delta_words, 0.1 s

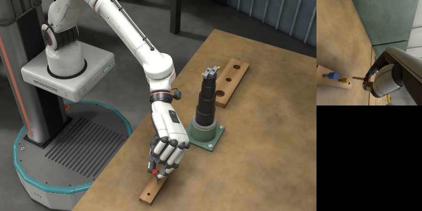R -4 933 683, -43 76 -49, 65 -12 -75, 1, tips 21 51 176, 22 83 178, 9 63 90, -15 59 80, -31 59 73. Base. Camera 1043, 0 70 71, 100 0 0

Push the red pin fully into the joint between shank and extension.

R right 18 up 19 away 24 cw 4 tipright 11 close 1t501511496i502488496m500500500r500501500l500500500 B500500500
